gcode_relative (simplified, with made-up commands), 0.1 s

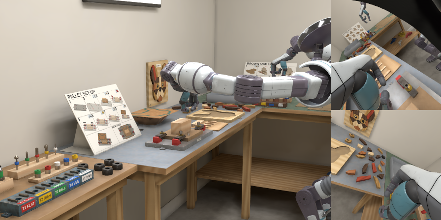R 569 -332 224, -1 0 -100, 100 -1 -1, 14, tips 22 34 153, 23 82 155, 8 55 93. L 611 556 122, 1 -3 -100, -1 100 -3, 5, tips 24 -40 133, 26 -77 135, 9 -54 93. Base. Camera -807 2355 555, 65 -74 -18, -75 -66 -1

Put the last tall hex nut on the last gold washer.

T1 G91 G1 X0.0 Y0.0 Z0.0 A0.0 B0.0 C0.0 S14.0
T2 G91 G1 X6.6 Y-12.9 Z-1.4 A-0.2 B0.1 C-7.4 S4.8
